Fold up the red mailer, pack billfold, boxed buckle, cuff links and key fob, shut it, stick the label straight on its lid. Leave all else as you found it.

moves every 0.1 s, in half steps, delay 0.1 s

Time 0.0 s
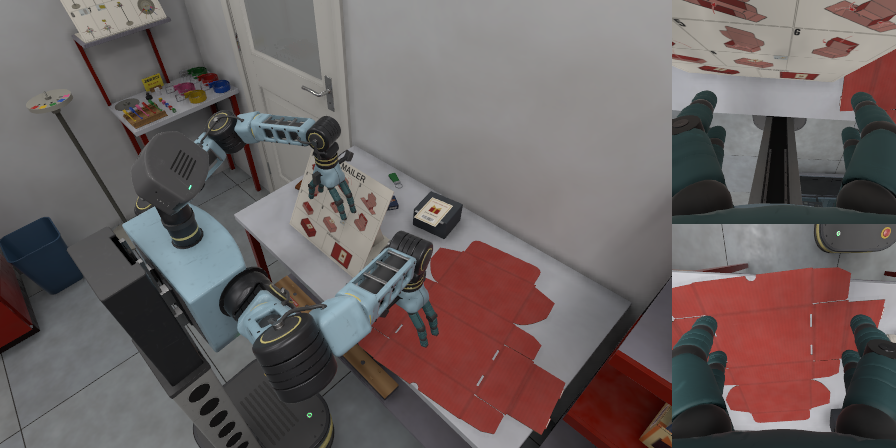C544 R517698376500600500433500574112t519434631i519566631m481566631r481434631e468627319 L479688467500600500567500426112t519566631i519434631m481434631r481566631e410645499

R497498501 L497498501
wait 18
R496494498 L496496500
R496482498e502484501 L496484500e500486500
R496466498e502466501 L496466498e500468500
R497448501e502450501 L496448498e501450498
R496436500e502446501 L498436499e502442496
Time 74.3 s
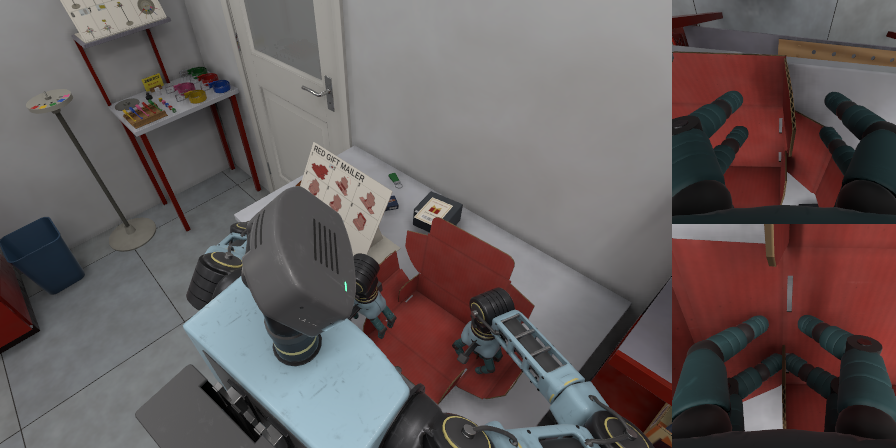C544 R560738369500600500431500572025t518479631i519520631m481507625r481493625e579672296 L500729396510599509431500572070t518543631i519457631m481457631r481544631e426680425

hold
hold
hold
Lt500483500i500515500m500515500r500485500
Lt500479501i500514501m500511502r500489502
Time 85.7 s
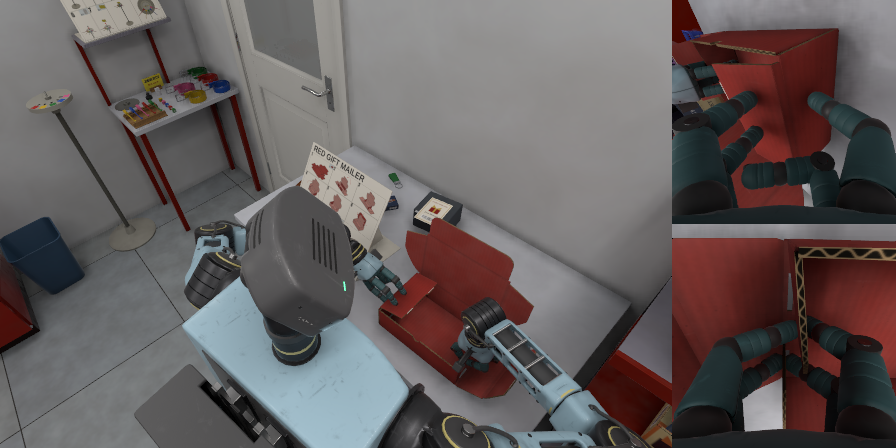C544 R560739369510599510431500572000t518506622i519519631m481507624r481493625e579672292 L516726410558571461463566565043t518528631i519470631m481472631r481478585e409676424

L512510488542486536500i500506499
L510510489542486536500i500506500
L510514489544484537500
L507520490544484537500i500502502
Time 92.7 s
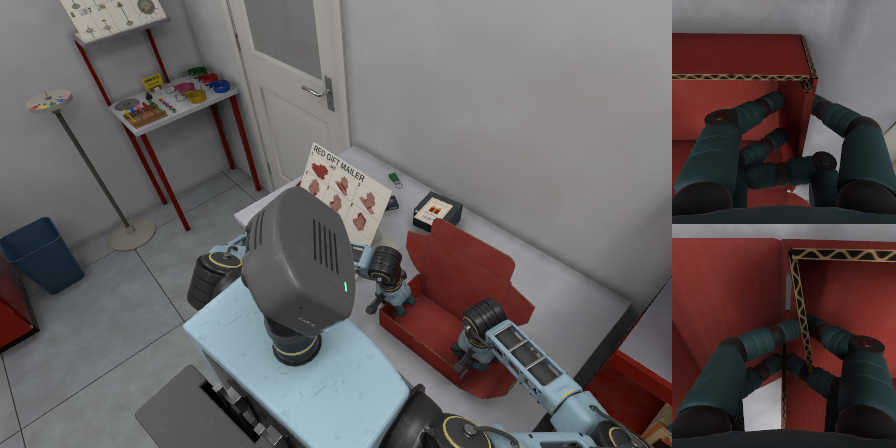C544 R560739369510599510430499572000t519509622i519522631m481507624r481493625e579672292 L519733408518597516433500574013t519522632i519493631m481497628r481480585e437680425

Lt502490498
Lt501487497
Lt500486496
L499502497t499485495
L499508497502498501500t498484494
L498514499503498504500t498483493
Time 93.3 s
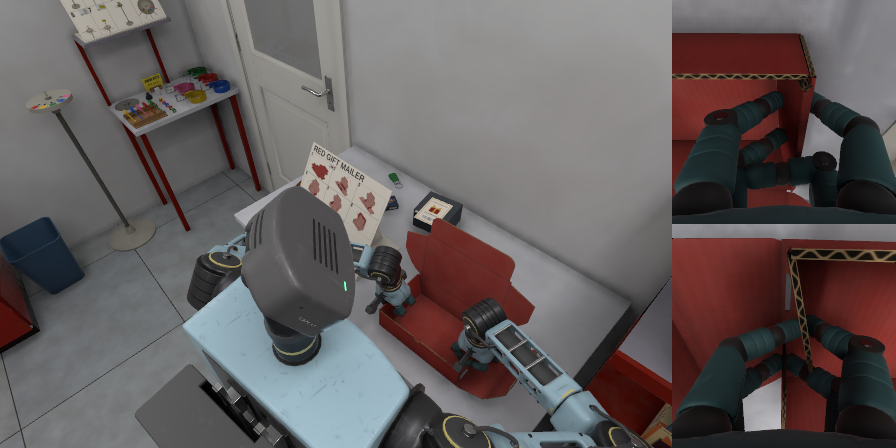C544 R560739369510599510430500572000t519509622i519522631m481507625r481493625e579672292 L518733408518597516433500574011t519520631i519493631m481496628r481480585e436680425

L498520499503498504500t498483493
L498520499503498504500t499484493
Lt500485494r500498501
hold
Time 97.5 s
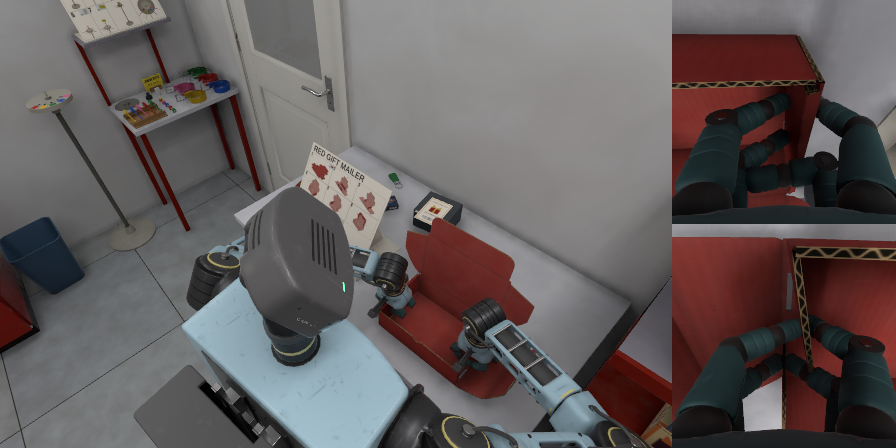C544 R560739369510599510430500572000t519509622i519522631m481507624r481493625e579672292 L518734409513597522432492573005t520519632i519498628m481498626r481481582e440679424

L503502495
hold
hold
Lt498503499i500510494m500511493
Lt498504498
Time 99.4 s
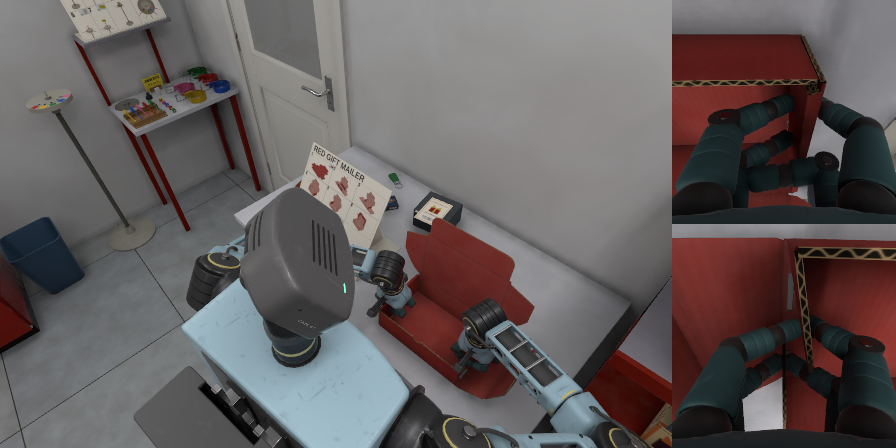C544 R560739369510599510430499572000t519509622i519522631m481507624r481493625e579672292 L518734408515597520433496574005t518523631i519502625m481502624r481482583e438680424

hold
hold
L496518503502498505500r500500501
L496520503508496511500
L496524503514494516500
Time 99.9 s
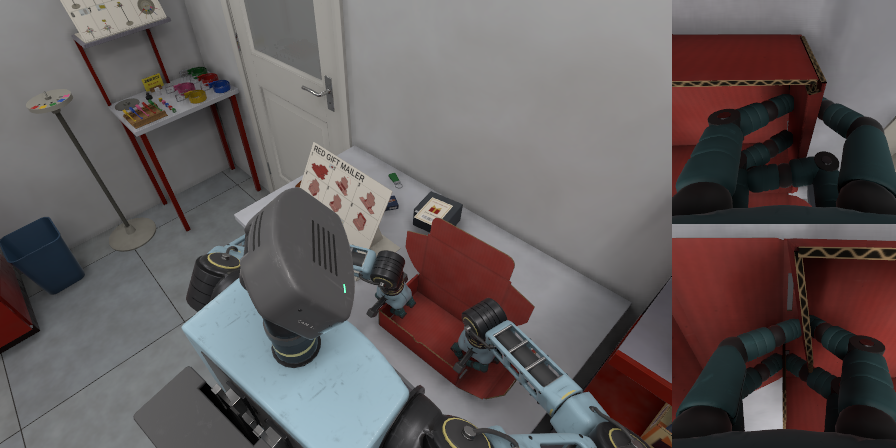C544 R560739369510599510430499572000t519509622i519522631m481507624r481493625e579672292 L518734408514597521433494574005t518522631i519502625m481502624r481482583e440680424

L496524503516492517500
L494524504516492517500i500504498m500505498
L493524505516492517500
L490524506514494516500
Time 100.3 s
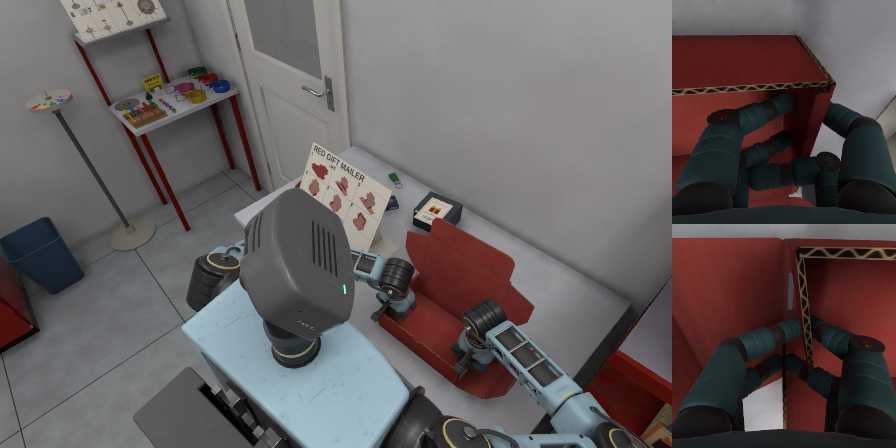C544 R560739369510599510431499572000t519509622i519522631m481507624r481493625e579672292 L518735408505595531431481570005t518521631i519501626m481501624r481483584e446680422

L490524506514494516500
L489524508514494516500
L488524510514494516500
L488524510510494512500
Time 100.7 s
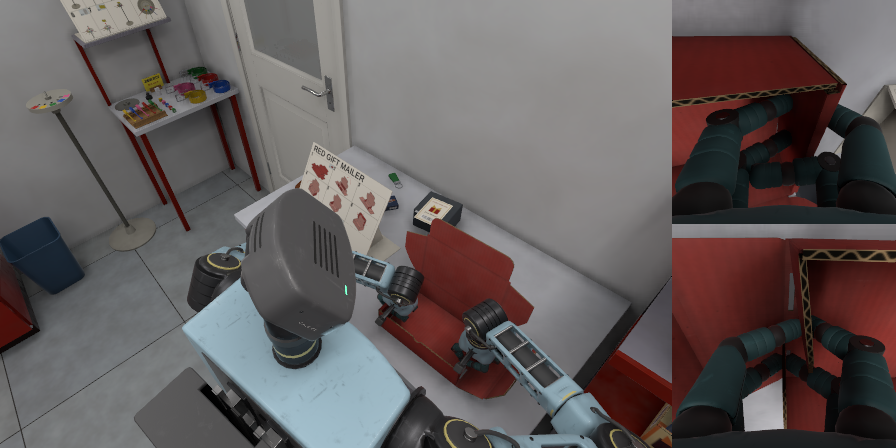C544 R560739369510599510431499572000t519509622i519522631m481507624r481493625e579672292 L518735409496592540431469565004t518521631i519500626m481501624r481484585e452680420

L489522508504496506500
L489520508495500497500
L490518506488502492500i500503499
L491518505482504487500m500503499
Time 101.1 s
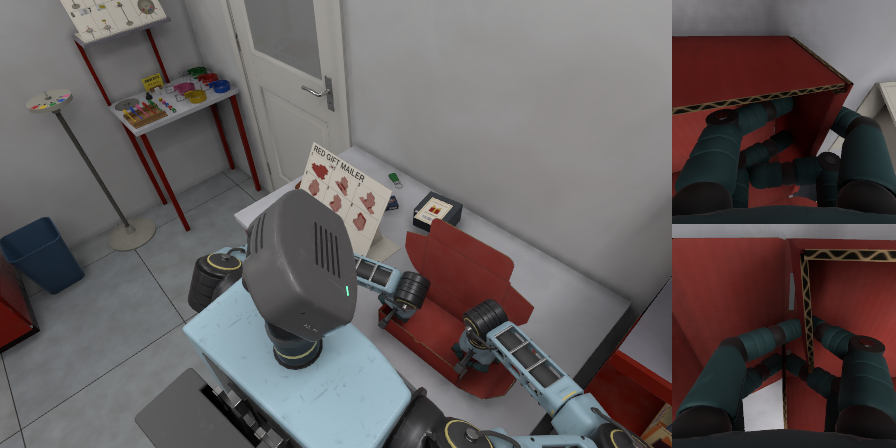C544 R560739369510599510431499572000t519509622i519522631m481507624r481493625e579672292 L518736409494591542431466564004t518521631i519501625m481502624r481484585e452680420

L493518505480504486500
L494518504478506485500
L496518503478506485500
hold
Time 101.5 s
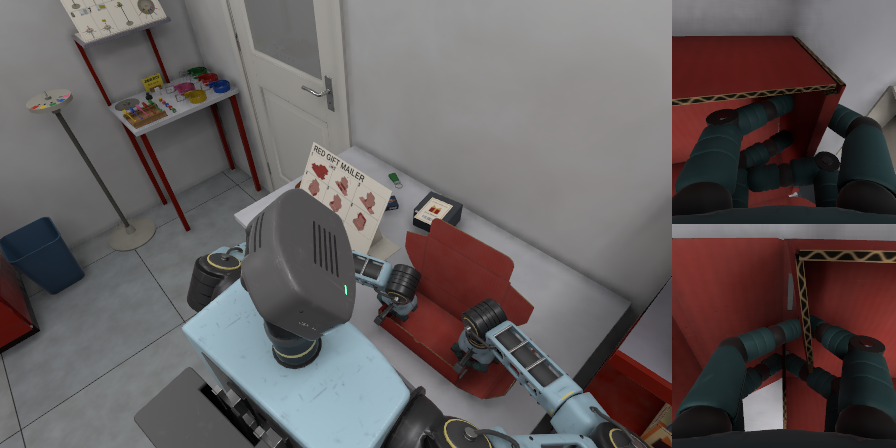C544 R560739369510599510431499572000t519509622i519522631m481507624r481493625e579672292 L518735408503594533431478569005t518522631i519501625m481501624r481482582e446680422

hold
hold
Lr500500501
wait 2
R499508502t500509493i500486497m500494497r500507497 L497520501
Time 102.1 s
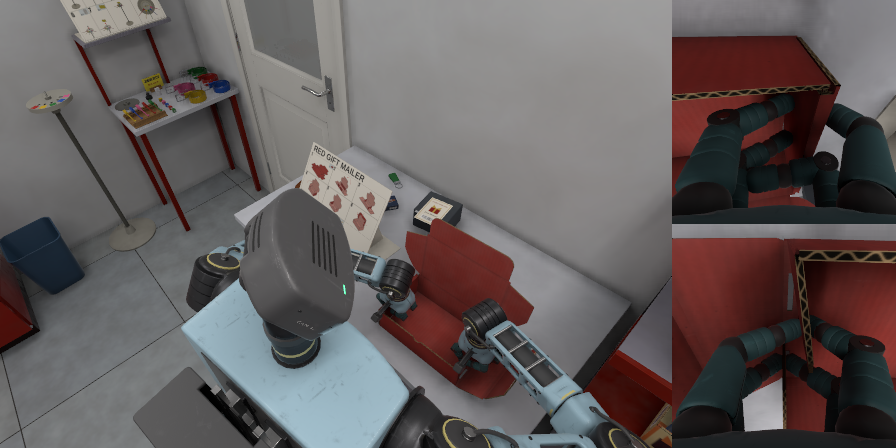C544 R560739369510599510431499572000t519509622i519522631m481507624r481493625e579672292 L518735408507595530432483571005t518522631i519501625m481501624r481481582e445680422

Rt500500501i500499500m500499500r500500499 L500520500
Rt500498500i500502500m500502500r500498500 Li500503499
R497502501498500499500t500496500i500503499m500503500r500497500
R492478498494502504500 L500520500
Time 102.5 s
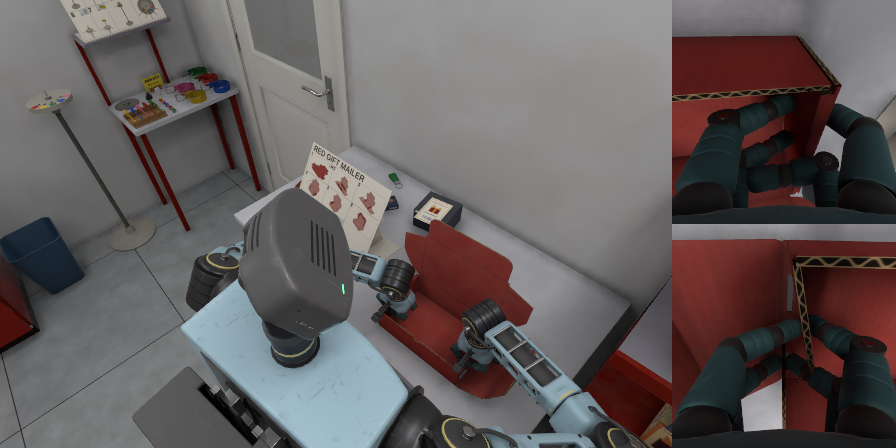C544 R560739369510599510431500572002t519506623i519525632m481509625r481491626e579673292 L518735408507595529432483571005t518523631i519502626m481502624r481482582e445680422

R483448494492502507500
R478426491490504511500i500499500m500499500 L498520499
R477418489489504513500i500495500m500496499
R480412486494504513500i500492500m500495499
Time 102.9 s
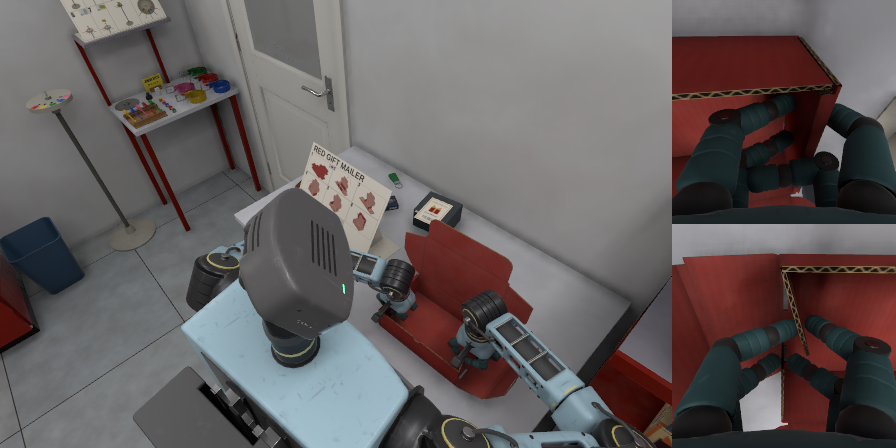C544 R557729367505600505432500573004t519504623i519525631m481509625r481489626e580670293 L518735408507595529432483571005t518523631i519502626m481502624r481482582e445680422

R487406485502502514500r500502500
R502398481518500513500t500491503m500501502r500502501e516458443
R517398479530498512500t500485506m500506505r500498503e514450420
R517426484528498507500t500484506i500499500m500508505r500495504
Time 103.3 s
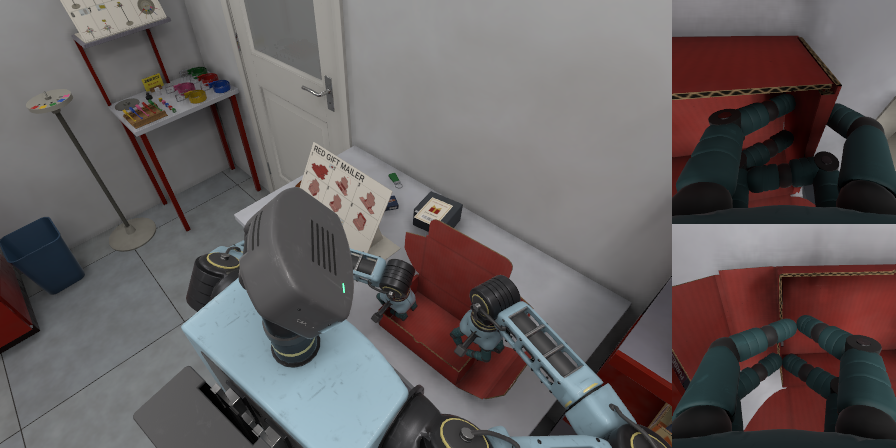C544 R556713364498599513433490573005t519497625i519518631m481508626r481490627e582663286 L518735408507595529432483571005t518523631i519502626m481502624r481482582e445681422

R511460492t500488505i500499500m500508505r500494504
R503488499505500503500t500493503r500495503
Rt500496502m500504502
Rt500497501r500498501
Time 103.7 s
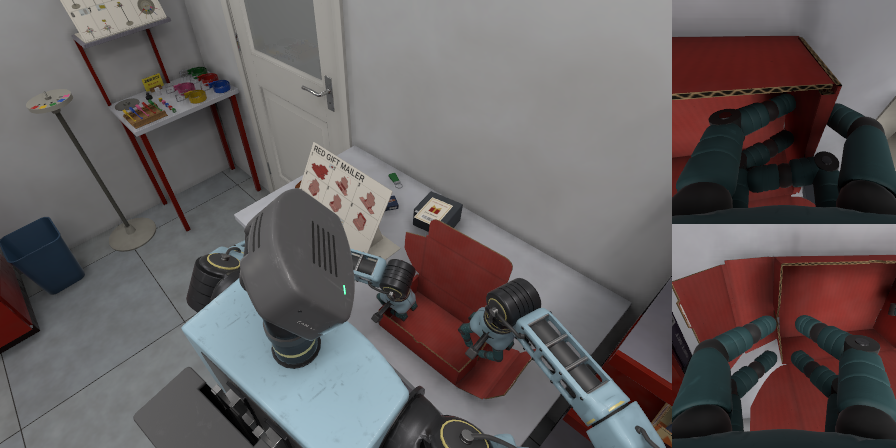C544 R557708363496598520433483572016t519485631i519517631m481515631r481485631e583661280 L518735408507595529432483571005t518523631i519502625m481502624r481482582e445681422

R500500500
Rt500488500i500510500m500510500r500515494
Rt500488500m500510500
Ri500510500m500510500r500515494
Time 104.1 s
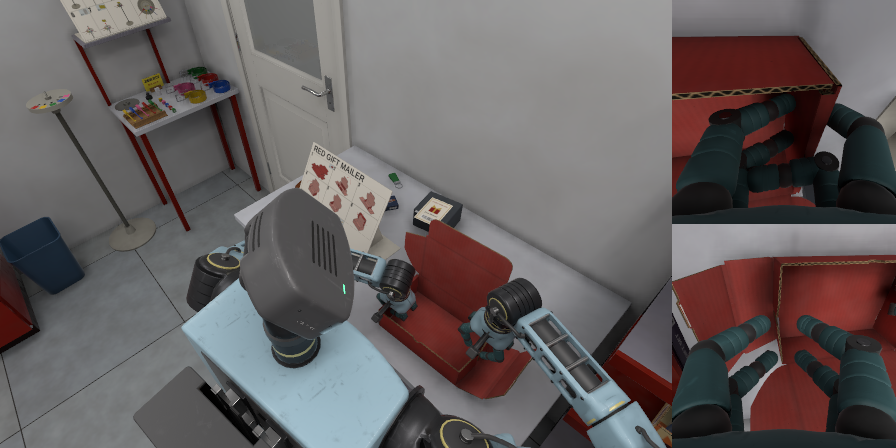C544 R557708363496598520433483572032t519475631i519523631m481522631r481493627e583661280 L519735408507595529432483571005t518523631i519502626m481502624r481482583e445681422

Ri500505500m500506500r500514492
Rr500513491
R499500502r500513491
Rr500512490
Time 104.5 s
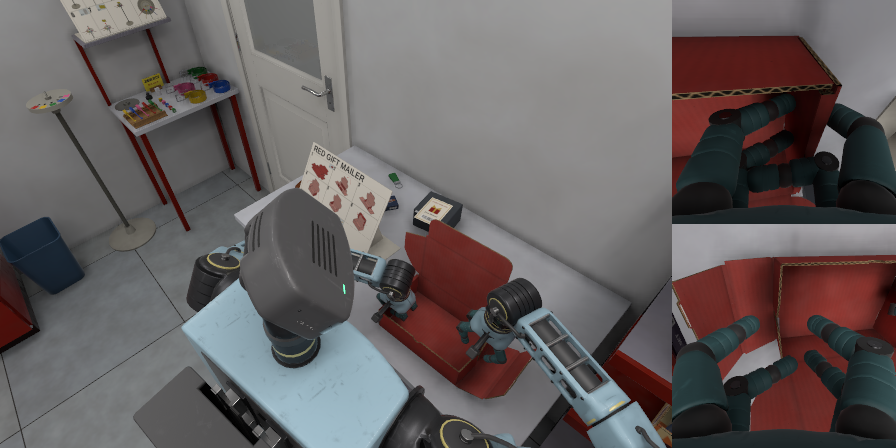C544 R557708363496598520433483572040t519471631i519528631m481528631r481509618e583661280 L519735408507595529432483571005t518523631i519502626m481502624r481482583e445681422

Rr500510490
Rr500507492
Rr500504493
Rr500503494
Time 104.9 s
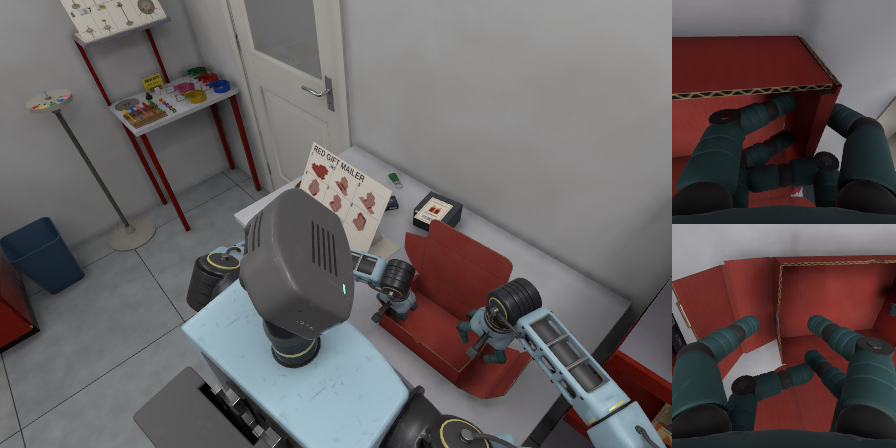C544 R557708363496598520433483572040t519471631i519528631m481528631r481518609e583661280 L519735408507595529432483571005t518523631i519502626m481502624r481482583e445681422

Rr500502494
Rr500502494
Rr500501494
Rr500501494
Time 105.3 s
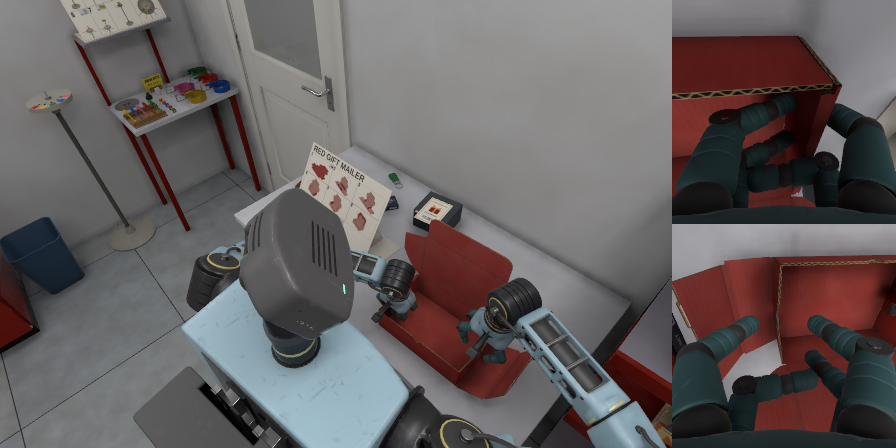C544 R557708363496598520433483572040t519471631i519528631m481528631r481520602e583661280 L519735408507595529432483571005t518523631i519502626m481502624r481482583e445681422

Rr500501494
R499502502r500501494
R501502503r500501494
Rr500500494
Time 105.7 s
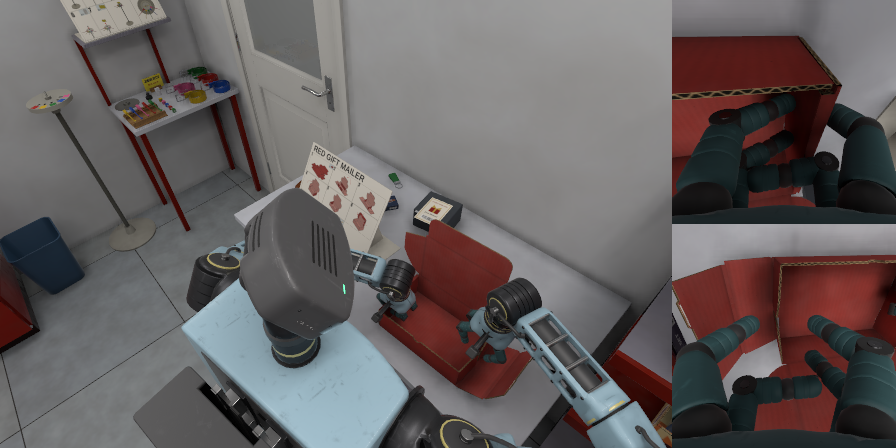C544 R557708363496598520433483572040t519471631i519528631m481528631r481522595e583661280 L519735408507595529432483571005t518523631i519502626m481502624r481482582e445681422

Rr500500494
R499500502r500500494
Rr500500494
hold
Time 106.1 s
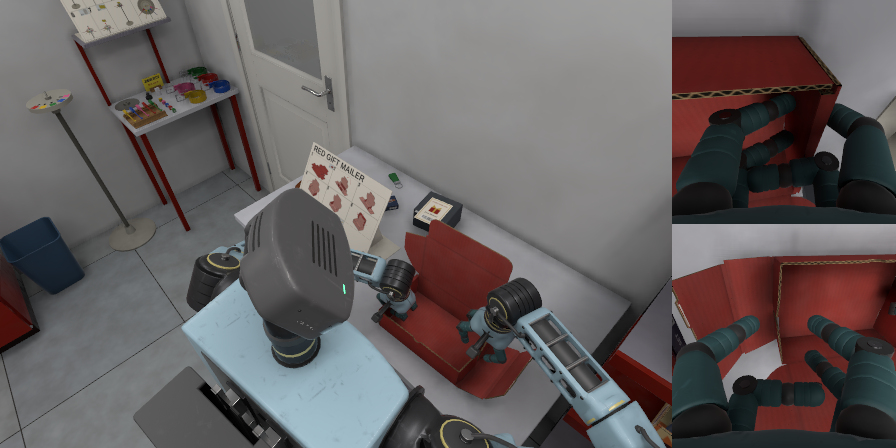C544 R558708363496598520433483572040t519471631i519528631m481528631r481522588e583661281 L519735408507595529432483571005t518523631i519502626m481502624r481482582e445681422

R504500495502500501500r500500497
R530496470513498504500
R558492439527496509500
R581490417537494511500
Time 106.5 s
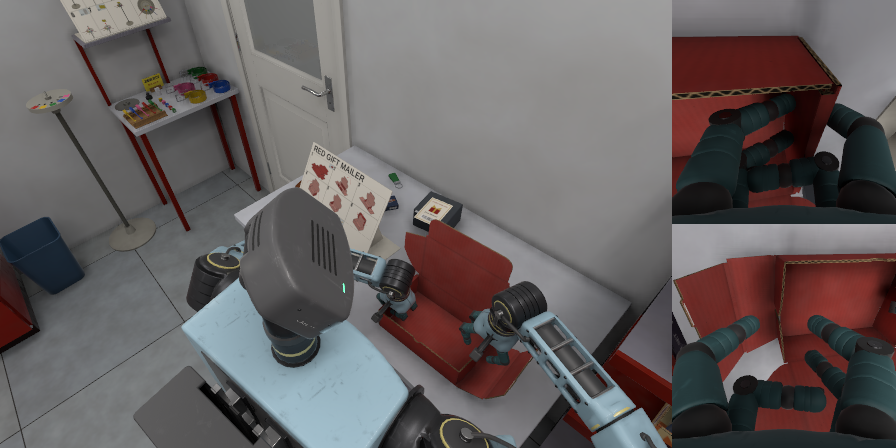C544 R561708360494596526432477570041t519471631i519528631m481528631r481522585e582658271 L518735408507595529432483571005t518523631i519502626m481502624r481482582e445681422

R588492407539492510500
R584504414537494511500
R576520426531494510500
R562540441524496510500
